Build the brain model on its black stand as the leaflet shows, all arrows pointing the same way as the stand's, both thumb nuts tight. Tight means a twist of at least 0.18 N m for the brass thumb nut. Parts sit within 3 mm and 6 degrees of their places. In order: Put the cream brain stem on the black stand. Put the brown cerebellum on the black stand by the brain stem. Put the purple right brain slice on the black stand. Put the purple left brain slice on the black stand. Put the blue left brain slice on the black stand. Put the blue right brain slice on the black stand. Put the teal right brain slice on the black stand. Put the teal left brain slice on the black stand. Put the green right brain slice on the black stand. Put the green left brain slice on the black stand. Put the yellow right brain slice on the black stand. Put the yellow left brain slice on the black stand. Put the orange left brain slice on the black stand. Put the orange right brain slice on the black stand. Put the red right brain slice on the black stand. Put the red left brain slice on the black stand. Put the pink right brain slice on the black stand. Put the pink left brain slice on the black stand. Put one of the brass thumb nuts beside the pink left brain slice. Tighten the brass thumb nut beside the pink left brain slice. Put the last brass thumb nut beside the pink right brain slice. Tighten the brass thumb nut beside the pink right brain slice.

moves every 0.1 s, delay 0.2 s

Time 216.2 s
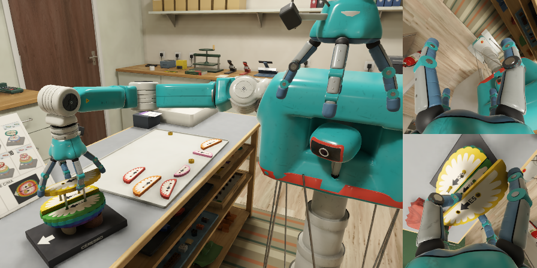C520 R419594413500600500572500431046t500472622i581500619m500532622r423500621e454552476 L546524351500600500411500546126t500573623i573500623m500427623r427500623e609501350

R499509501
R499509502t500532481m500453467
R499509502
R499508501
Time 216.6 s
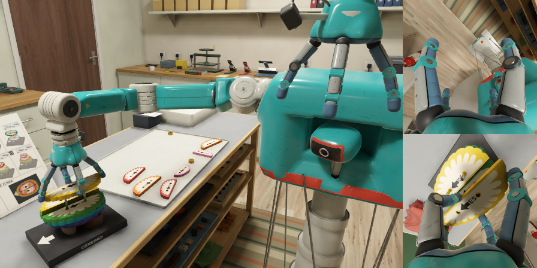C520 R419598413500600500572500431046t500473622i581500619m500532622r423500621e454554476 L546524350500600500411500546126t500573623i573500623m500427623r427500623e609501350

R499506501
hold
hold
R499501501
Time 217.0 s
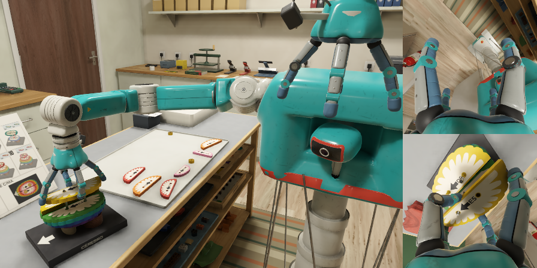C520 R419600413499600500572500431046t500473622i581500619m500532622r422500620e454555477 L546524351500600500411500546126t500573623i573500623m500427623r427500623e609501350

R499499501
hold
R500500501
hold
R500501501
hold
